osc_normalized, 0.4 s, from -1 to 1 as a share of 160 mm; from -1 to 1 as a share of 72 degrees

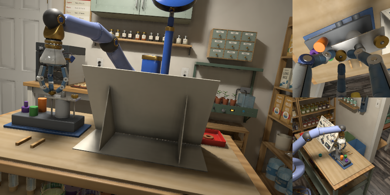R 629 -11 165, 0 -1 -100, 48 88 0, 29, tips 0 -22 147, 19 11 146, -19 12 146. Base. Camera 1144 658 313, -87 -45 -18, -47 88 11

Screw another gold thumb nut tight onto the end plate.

[-0.001, 0.004, 0.000, 0.000, 0.003, 0.675, 0.60, 0.000, 0.000, 0.000, 0.000, 0.000, 0.000, 0.000, 0.000, 0.000, 0.000, 0.000, 0.000]
